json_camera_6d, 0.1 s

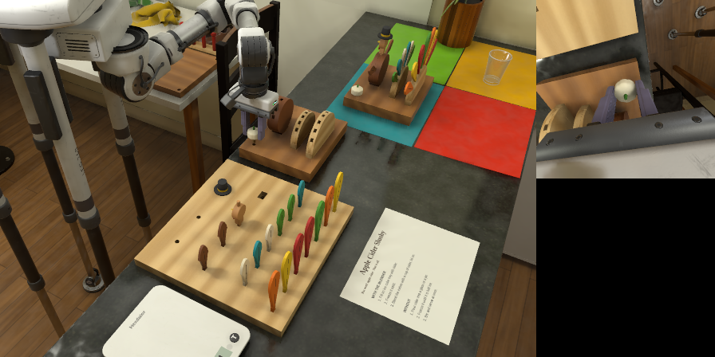R -36 -117 1254, -2 73 68, -88 -34 34, 32. Base. Camera 844, 2 -73 -68
{"arm": {"position": [-0.036, -0.117, 1.254], "rotation": [-0.482, 0.591, -0.647, -0.876, -0.338, 0.344], "gripper": 0.032}, "base": [0.000, 0.000, 0.000]}

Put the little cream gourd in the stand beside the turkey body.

{"arm": {"position": [-0.036, -0.113, 1.257], "rotation": [-0.482, 0.591, -0.647, -0.876, -0.338, 0.344], "gripper": 0.022}, "base": [0.000, 0.000, 0.000]}
